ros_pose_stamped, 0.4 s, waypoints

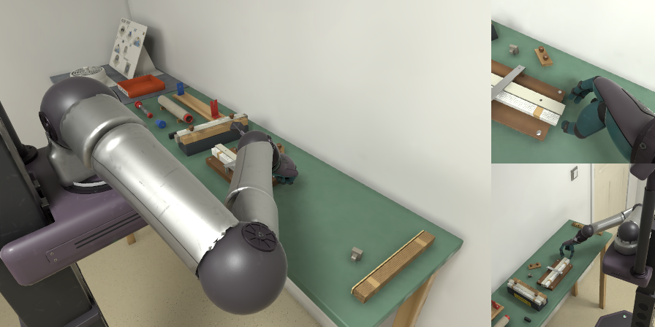R 460 -3 50, 2 33 -94, 100 -5 0, 43, tips 15 18 125, 24 76 125, 6 76 125, -10 41 66, -22 39 59. Base. Camera -29 -531 594, 50 66 -56, 77 -63 -5
pose: {position: {x: 0.4604, y: -0.0027, z: 0.0501}, orientation: {x: -0.714, y: -0.680, z: -0.123, w: 0.117}}
gripper: {position: 0.0429}
thumb: {thumb_x: 0.0146, thumb_y: 0.0181, thumb_z: 0.1246}
index: {index_x: 0.0240, index_y: 0.0759, index_z: 0.1254}
middle: {middle_x: 0.0063, middle_y: 0.0760, middle_z: 0.1255}
ring: {ring_x: -0.0097, ring_y: 0.0405, ring_z: 0.0657}
little: {little_x: -0.0216, little_y: 0.0390, little_z: 0.0593}
base: {forward: 0.0000, left: 0.0000, turn_left: 0.000}

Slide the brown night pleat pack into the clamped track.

pose: {position: {x: 0.4687, y: -0.0992, z: 0.0694}, orientation: {x: -0.577, y: -0.816, z: -0.029, w: 0.034}}
gripper: {position: 0.0547}
thumb: {thumb_x: 0.0146, thumb_y: 0.0121, thumb_z: 0.1246}
index: {index_x: 0.0240, index_y: 0.0822, index_z: 0.1253}
middle: {middle_x: 0.0062, middle_y: 0.0815, middle_z: 0.1254}
ring: {ring_x: -0.0097, ring_y: 0.0405, ring_z: 0.0655}
little: {little_x: -0.0214, little_y: 0.0390, little_z: 0.0593}
base: {forward: 0.0000, left: -0.0002, turn_left: 0.000}
